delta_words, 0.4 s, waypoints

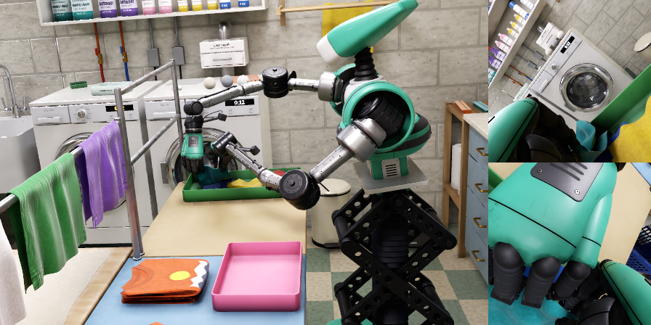R -201 594 1915, -2 92 40, -7 40 -91, 0, tips 16 36 125, 26 49 125, 3 51 126, -13 47 122, -28 49 109. L -117 587 1908, -22 88 42, -7 41 -91, 0, tips 15 -37 125, 21 -54 125, 4 -50 127, -13 -47 121, -27 -49 109. Base. Camera 675, -2 29 96, 100 8 0

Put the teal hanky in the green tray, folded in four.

R left 1 down 8 near 18t502526490i494487494m501493497r500500500l500500500 L left 1 down 8 near 18t503474490i499510496m501509495r500500500l500500500 B500500500
